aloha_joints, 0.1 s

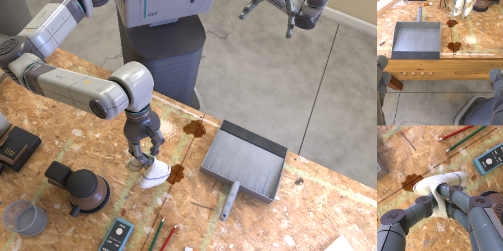R joints 99 50 -63 90 -105 95 -72, 663 -250 187, 40 4 -92, 28 -96 8, 0, tips 0 -7 145, 12 2 147, -12 3 146. L joints 54 49 9 136 -88 102 -79, 404 194 293, 56 -55 -62, -73 -68 -4, 126, tips 0 75 145, 12 -74 147, -12 -74 147. Torso joints 185. Camera 950 -326 967, -39 24 -89, 35 93 10
[0.949, 0.850, 0.161, 2.376, -1.542, 1.784, -1.373, 1.00, 0.000, 0.075, 0.145, 0.012, -0.074, 0.147, -0.012, -0.074, 0.147, 1.719, 0.874, -1.095, 1.571, -1.835, 1.653, -1.249, 0.00, 0.000, -0.007, 0.145, 0.012, 0.002, 0.147, -0.012, 0.003, 0.146, 0.185]

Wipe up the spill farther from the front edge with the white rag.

[0.949, 0.850, 0.162, 2.376, -1.541, 1.784, -1.373, 1.00, 0.000, 0.075, 0.145, 0.012, -0.074, 0.147, -0.012, -0.074, 0.147, 1.657, 0.857, -1.117, 1.552, -1.879, 1.554, -1.266, 0.00, 0.000, 0.022, 0.126, 0.012, -0.023, 0.132, -0.012, -0.019, 0.134, 0.185]
